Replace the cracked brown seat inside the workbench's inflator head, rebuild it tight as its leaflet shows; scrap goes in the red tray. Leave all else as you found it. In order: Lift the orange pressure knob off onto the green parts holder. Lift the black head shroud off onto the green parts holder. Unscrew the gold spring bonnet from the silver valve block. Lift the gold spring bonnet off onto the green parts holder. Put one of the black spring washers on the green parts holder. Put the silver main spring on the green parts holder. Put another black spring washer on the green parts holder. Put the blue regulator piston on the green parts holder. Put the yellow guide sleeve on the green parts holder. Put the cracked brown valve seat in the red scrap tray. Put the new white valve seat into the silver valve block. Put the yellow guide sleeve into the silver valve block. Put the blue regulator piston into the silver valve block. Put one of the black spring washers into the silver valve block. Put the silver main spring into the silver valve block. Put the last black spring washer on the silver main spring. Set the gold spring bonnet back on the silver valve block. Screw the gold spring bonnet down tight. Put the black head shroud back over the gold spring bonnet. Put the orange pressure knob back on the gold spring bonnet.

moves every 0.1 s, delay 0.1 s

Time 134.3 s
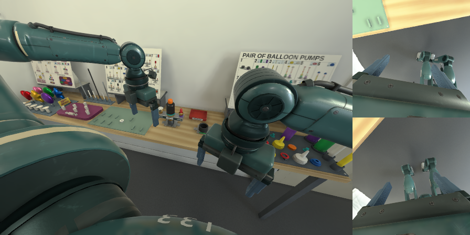C537 R529578290500600499579500438110e596537262 L470574343500600499579500439110e403508310

hold
R504500495e506497495
R510500487e514490487
R519500476e521489479
R526500467e528494471
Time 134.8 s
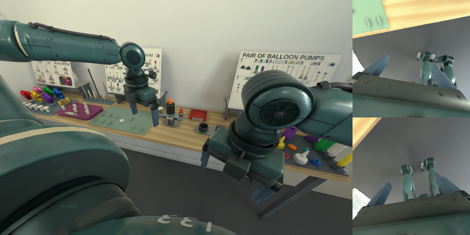C537 R532578287500600500579500438110e599535259 L470574343500600499579499439110e403508310

R530500461e532501465
R532500458
R530500461
R525500466
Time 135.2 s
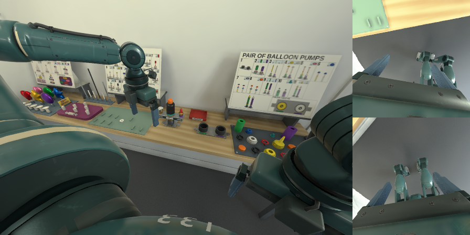C537 R545578270500600500579500438110e612535244 L470574343500600499579499439110e403508310

R519500475
R514501483
R508500490
hold
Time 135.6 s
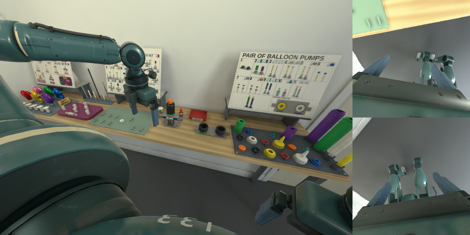C537 R552578260500600500579500438110e620536231 L470574343500600499579499439110e403508310

R500500499
hold
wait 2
L500500501500499499500
L499501502499497498500
